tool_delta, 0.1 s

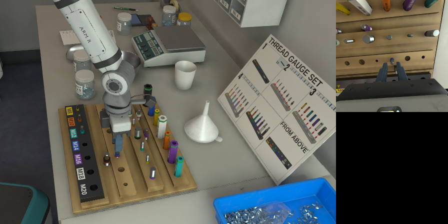R -71 710 711, 0 100 0, 31 0 -95, 24. Base. Camera 782, 7 63 77, 99 -10 0

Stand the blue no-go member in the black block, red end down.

R500500511
